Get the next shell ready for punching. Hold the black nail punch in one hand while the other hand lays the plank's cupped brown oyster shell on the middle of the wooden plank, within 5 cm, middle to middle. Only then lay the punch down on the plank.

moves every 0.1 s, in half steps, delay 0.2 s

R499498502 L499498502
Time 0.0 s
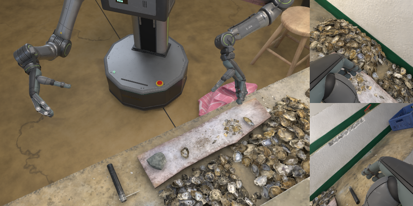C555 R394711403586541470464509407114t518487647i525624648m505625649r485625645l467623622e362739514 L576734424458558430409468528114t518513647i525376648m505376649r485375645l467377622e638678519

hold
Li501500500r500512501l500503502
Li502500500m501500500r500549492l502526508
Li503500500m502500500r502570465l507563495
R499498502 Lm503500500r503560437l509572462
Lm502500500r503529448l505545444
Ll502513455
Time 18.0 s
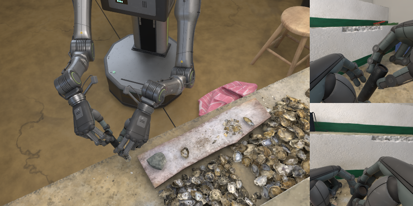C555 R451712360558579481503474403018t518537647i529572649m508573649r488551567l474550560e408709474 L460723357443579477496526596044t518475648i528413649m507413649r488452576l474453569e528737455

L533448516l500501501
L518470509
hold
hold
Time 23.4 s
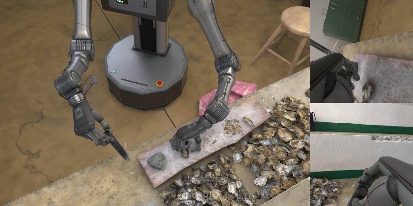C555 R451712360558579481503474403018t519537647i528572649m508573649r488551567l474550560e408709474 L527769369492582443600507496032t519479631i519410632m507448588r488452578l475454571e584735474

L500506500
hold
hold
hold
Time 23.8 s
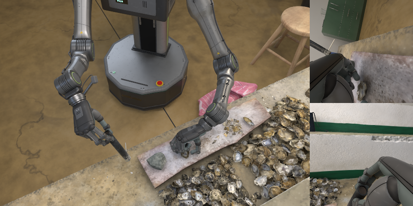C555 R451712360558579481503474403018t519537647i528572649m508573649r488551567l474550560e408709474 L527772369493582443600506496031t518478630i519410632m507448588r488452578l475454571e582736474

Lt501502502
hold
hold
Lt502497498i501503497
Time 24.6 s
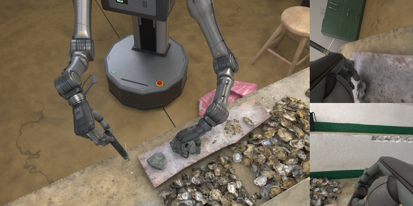C555 R451712360558579481503474403018t519537647i528573649m508573649r488551567l474550560e408709474 L527772368493582443600506497029t518477629i519412630m507448588r488452578l475454571e582736474

Lt502496500
Lt502496500i501505500
Li500505500
Lt501501500i500501500
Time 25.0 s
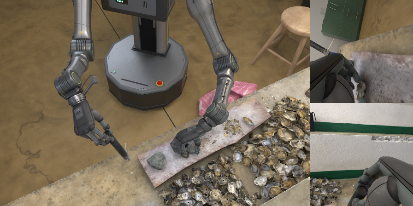C555 R451712360558579481503474403018t519537647i528573649m508573649r488551567l474550560e408709474 L527772369493582443600506496021t519472628i520418629m507448588r488452578l475454571e582736474

Rt503524492i498486495 Lt501500500i500501499m500500497r500499498l500499498
L499498502m500500496r500500497l501500497
L499494502t500498500i500503499r500500496l501500497
L501486503m500500496r500500497l501499497
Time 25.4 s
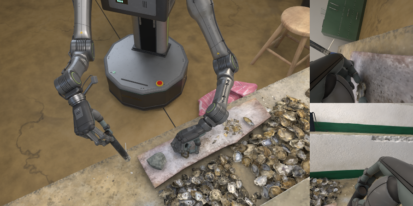C555 R451712360558579481503474403018t519537647i528572649m508573649r488551567l474550560e408709474 L527772369493582443600506496020t519472627i520419630m507448588r488452578l474454570e582736474

L505476504r500499497l500499498
L514464512l500499498
L531460524
L554462537
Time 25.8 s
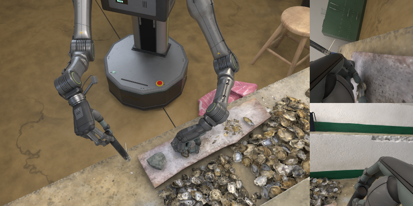C555 R451712360558579481503474403018t519537647i529572649m508573649r488551567l474550560e408709474 L528771369493582443600506497019t519471628i520420630m507448582r489452574l475452567e583735474

L576470553
L590482565
L597496570
L588512564
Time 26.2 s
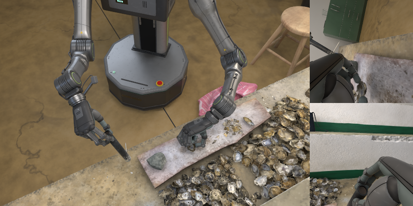C555 R451712360558579481503474403018t519537647i529572649m508573649r488551567l474550560e408709474 L536765375493582443600506497019t519471628i520420630m507448582r489451573l475452566e594731479

L574524552
L552530536
L531530524
L516526513
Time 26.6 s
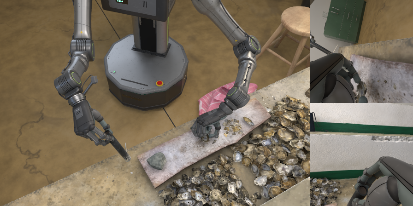C555 R451712360558579481503474403018t519537647i529572649m508573649r488551567l474550560e408709474 L552766386493581443600507496019t520471628i520420630m507448582r489451573l475452566e609723491

L506516507
L501508503
hold
hold
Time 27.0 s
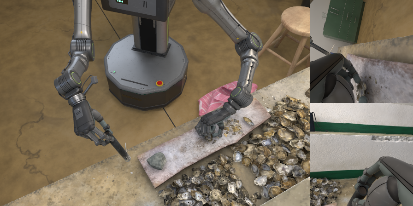C555 R451712360558579481503474403018t519537647i529572649m508573649r488551567l474550560e408709474 L556771389492581443600507497019t520471628i520420630m507448582r489451573l475452566e611723495

hold
Li500502500
L499496502t501500500i500501500
Lt500501500i500499500
hold
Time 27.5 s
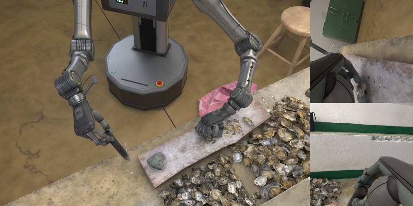C555 R451712360558579481503474403018t519537647i529572649m508573649r488551567l474550560e408709474 L556772389493582443600507497019t519471628i520420630m507448582r489451573l475452566e611723495

Lt499502500i500499500
Li500497500m500500501r500500501l500500501
Lt499505500i499494500m500500503r500500502l500500502
Lt500506502i499493500m500500505l500502503
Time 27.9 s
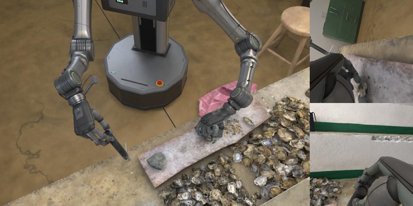C555 R451712360558579481503474403018t519537647i529572649m508573649r488551567l474550560e408709474 L556771389493582443600507497020t520472628i520419630m507448582r489451573l475452566e611723495

Lt500504501r500500502l500502503
Lm500500503r499500502l500501503
Lm500500502r499500502
Lr500500502
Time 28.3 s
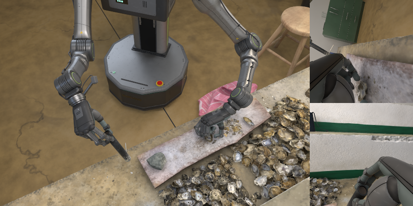C555 R451712360558579481503474403018t519537647i529572649m508573649r488551567l474550560e408709474 L556771389493582443600507497030t519478629i519412630m507448586r489452575l474454568e611723495

L499494502t500501502i500499502r500500502
L500486504l501500501
L501468509
L502444516
L502422520
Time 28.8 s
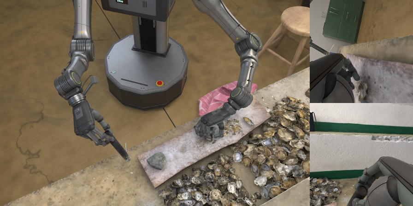C555 R451712360558579481503474403018t519537647i529572649m508573649r488551567l474550560e408709474 L556771389493582443600507497031t519479631i519410632m507448588r488452578l474454571e611723495

L504408528r500501500
L502412527
L501432524
L500456515
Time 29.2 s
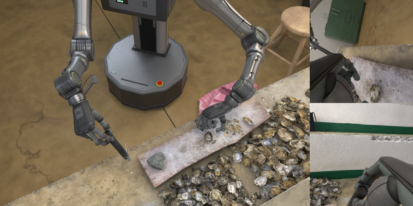C555 R451712360558579481503474403018t519537647i529572649m508573649r488551567l474550560e408709474 L557759392493582443600506497032t519479631i519410632m507448588r488452578l475454571e618714496

hold
Rt504524492i497486494
hold
hold
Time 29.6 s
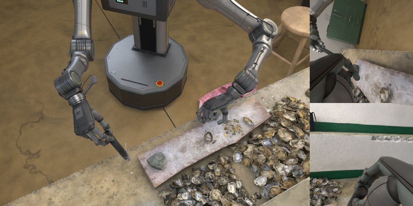C555 R451712360558579481503474403018t519537647i529572649m508573649r488551567l474550560e408709474 L557750395493582443600506497032t519479631i519410632m507448588r488452578l475454571e624704497

L499496502t500500501i500499502m500500501
Lt501506508i500491511m499499514
Lt503518515i502479516m499489537
Lt500527515i505472513m499455555
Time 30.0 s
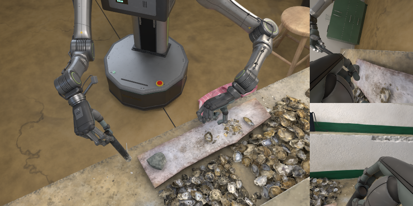C555 R451712360558579481503474403018t519537647i528572649m508573649r488551567l474550560e408709474 L557750395493582443600507497032t519479631i519410632m507448588r488452578l475454571e624704497

Lt500527507i508478505m501431544
Lt498515501i506489500m501440522
Lt498506499i504496499m501467503
Lt498503500i502498500
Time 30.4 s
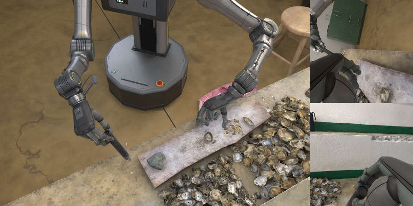C555 R451712360558579481503474403018t519537647i528572649m508573649r488551567l474550560e408709474 L557750395493582443600507497093t520506648i524380649m506409646r488452578l475454571e624704497

hold
hold
L488492497503496503500t500495501i500504501m500502500
L476486490506492507500t500490502i500507501m500506501
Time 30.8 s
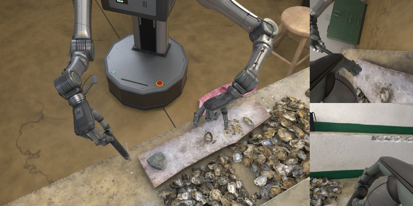C555 R451712360558579481503474403018t519537647i528572649m508573649r488551567l474550560e408709474 L557750395493582443600507497114t518512647i528375648m507376649r488452578l475454571e624704497

L454476481511482515500t500488501i500510500m500509500
L434466475517474522500t500488500i500510500m500510500
L414456467523466529500t500489500i500510500m500511500
L402452460525462534500t500490500i500510500m500511500
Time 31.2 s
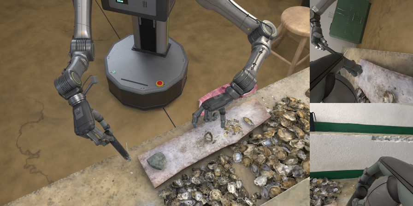C555 R451712360558579481503474403018t519537647i528572649m508573649r488551567l474550560e408709474 L553748394492583445599511502103t518504648i528383649m507381649r488452578l475454571e622706494

L395448457526458537500t500489500i500510500m500511500
L392448458528456537500t500489500i500511500m500511500
L392446458528456537500t500489500i500511500m500511500
L392448458526456537500t500490500i500511500m500511500
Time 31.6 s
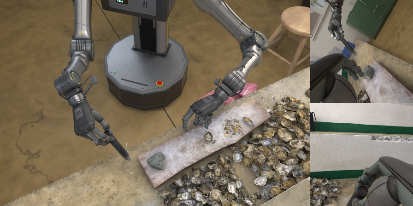C555 R451712360558579481503474403018t519537647i528572649m508573649r488551567l474550560e408709474 L537741387486589456592527527077t518490648i528396649m507395649r488452578l475454571e612716485

L392448458525456538500t500498500i500501500m500506500
L394448459525456538500t500496499i500503499r500500499l500500499
L395448457526456537500t500502500i500502500m500501500r500500501l500500499
L394450459526456537500t500498500i500505500m500504500l500499500
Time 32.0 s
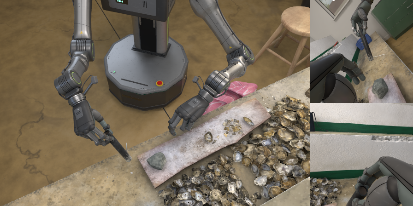C555 R451712360558579481503474403018t519537647i528572649m508573649r488551567l474550560e408709474 L517732380476591467573539556053t518479648i528408649m507408649r488452578l475454571e595725473

L394450459528456537500t500498500i500501500m500502500r500500501l501500500
L394452459528456537500t501486498i500505499m500506498r500499497l500500498
L394452459526456537500t500499500i500502500m500501500r500500499l500501500
L395452461526456537500t500495500i500504500m500504500l500500499
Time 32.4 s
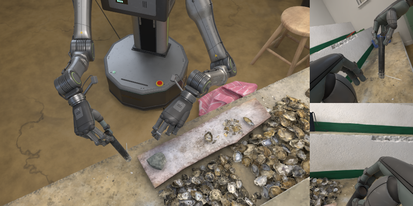C555 R451712360558579481503474403018t519537647i528572649m508573649r488551567l474550560e408709474 L498724372463589474545541579049t518478648i528411649m507411649r488452579l475453571e574732462

L404456465523460533500t499505501i500499501m500499501r500500502l500500501
L415462470521466528500
L436472478516474519500
L456480486510482513500t500502500
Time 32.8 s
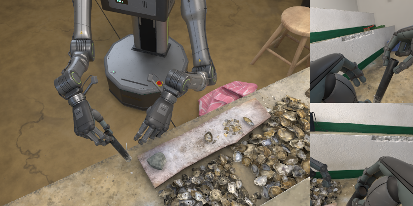C555 R451712360558579481503474403018t519537647i528572649m508573649r488551567l474550560e408709474 L481716365450584477516535592041t518473648i528414649m507414649r488452578l474454570e550734454

L479488493506490507500
hold
hold
hold
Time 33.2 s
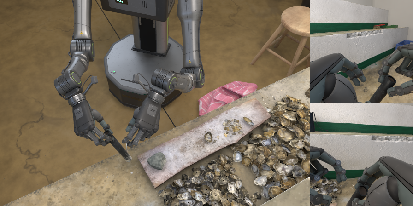C555 R451712360558579481503474403018t519537647i528572649m508573649r488551567l474550560e408709474 L469711361443579477498526597045t518476648i528413649m507413649r488452579l474454570e538732450

L491504501
L484514498
L473528493
L465538490
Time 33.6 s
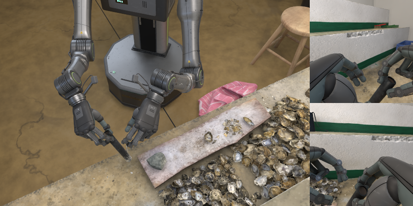C555 R451712360558579481503474403018t519537647i528572649m508573649r488551567l474550560e408709474 L469711361443579478497525597045t518476648i528413649m507413649r488452579l474454570e537732450

L460544488
L461546489
L467538491
L477530493t500498500i500503500m500501500
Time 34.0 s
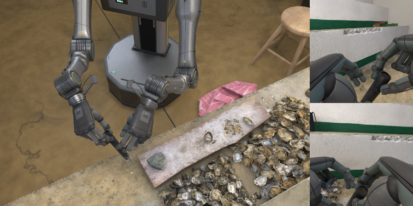C555 R451712360558579481503474403018t519537647i528572649m508573649r488551567l474550560e408709474 L463718359443579478497525597045t518476648i528413649m507413649r488452579l474454570e531735453

L484518496t500499500i500501500
L490512498t500493499i500504499m500503499r500500499
Lt500499500m500501500r500500499
Li500501500m501500500r499500500
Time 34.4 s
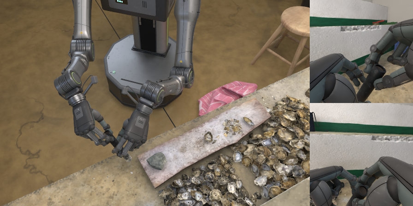C555 R451712360558579481503474403018t519537647i528572649m508573649r488551567l474550560e408709474 L458725357443579478497525597043t518475648i528414649m507414649r488452579l474454570e526737455

Lt500492499i500504500m500504500r500500499l501500499
Lt500500501i500500501m500500501r500500501l501500500
Lt500498500i500503500m500503500
Lt500498500i500504500m500504500r500500501l500500501
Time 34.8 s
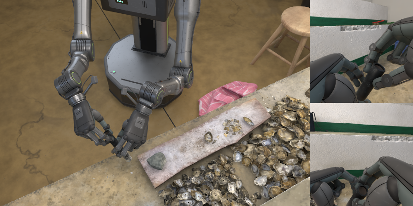C555 R451712360558579481503474403018t519537647i528572649m508573649r488551567l474550560e408709474 L458725357443579478497525597034t518469647i528418649m507416648r488452578l475454570e526737455

Lt500496500i500506500m500505500
Rt502524492i497487496 Li500505500m500504500
Lt500501500i500505500m500504500
Lt500502500i500505500m500505500
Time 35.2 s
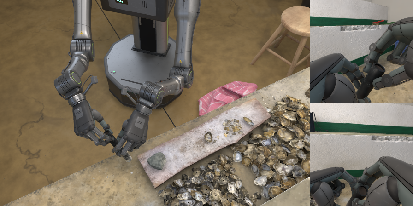C555 R451712360558579481503474403018t519537647i528572649m508573649r488551567l474550560e408709474 L458725357443579478497525597028t518468648i528422649m507420649r488452579l474454571e526737455

Li500505500
Li500505500m500505500
Li500501500m500505500
Lm500505500
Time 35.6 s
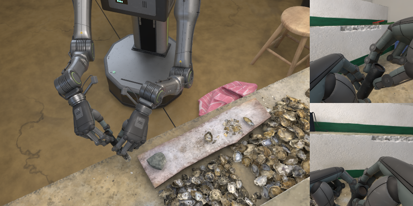C555 R451712360558579481503474403018t518537647i528572649m508573649r488551567l474550560e408709474 L458725357443579478497525597025t518470648i528428650m507426649r488452579l474454571e526737455

Lt500495499i500504499m500501499
Lt501484496i499509497m500505497r500500497l501499498
Lt502475493i498513496m499509495r500500496l501500497
Lt502473492i497514495m499512495l501499497
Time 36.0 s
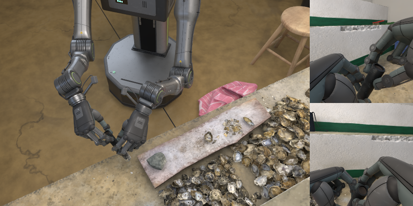C555 R451712360558579481503475403018t518537647i528572649m508573649r488551567l474550560e408709474 L458725357443579478497525597023t518469648i528429649m507428649r488452579l474454571e526737455

Lr500500496l501500497
Lm500512495l501499497
Li498514495r500500497
Lr500499497l500500497
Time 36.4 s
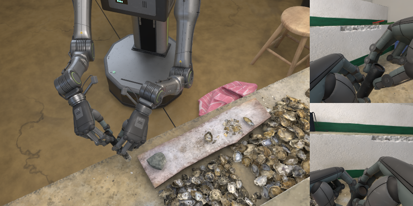C555 R451712360558579481503474403018t518537647i528572649m508573649r488551567l474550560e408709474 L458725357443579478497525597020t518467648i528430649m507429648r488452574l475453567e526737455

hold
Rt502519494i499490496m499491496 Lr500499497l500500497
Rt501506499i500497499m500497499
Rt500499500i500501500m500501500 Lr500499497l500499498
hold
Ri499501500m500501500
Rt500500499i500501500m500501500 Lt503474492r499498499l500499499
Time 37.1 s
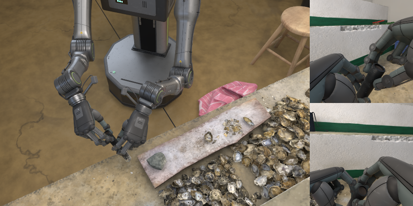C555 R451712360558579481503474403020t518535648i528573649m508574649r488551567l474550560e408709474 L458725357443579478497525597020t518467648i528430649m508429648r489451569l475452562e526737455

Rt500498500i500503500m500503500
Rt500494500i500508500m500508500r500498503l501498502
Rt500491500i500509500m500509500r500497504l500499504
Rt500494500m500506500r500498507l501497505
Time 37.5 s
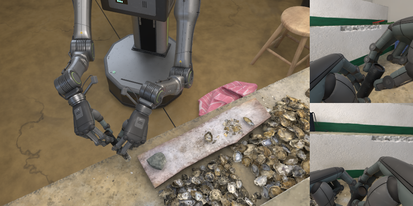C555 R451712360558579481503474403024t518534647i528575649m508575649r488551567l474550560e408709474 L458725357443579478497525597020t518467648i528431649m508429648r488449567l474451561e526737455

Rt500499501l501499506
Rr500500503l500500504
R497496503t500499500i500502500m500502500r500500502l500500504
R491486505t500497500i500504500m500504500r500500502
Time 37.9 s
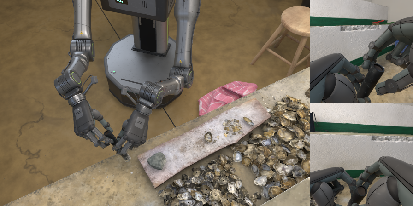C555 R451712360558579481503474403040t518526648i528584649m508584649r488548573l475547566e408709474 L458725357443579478497525597019t518467648i528431649m508429648r488449567l474451560e526737455

R481472509r500500502
R463446515t500498500r500500502l501500501 L507500505500498494500
R447426519r500500502l501500501 L520506508501498487500
R437412522r500500502 L539514516502496475500
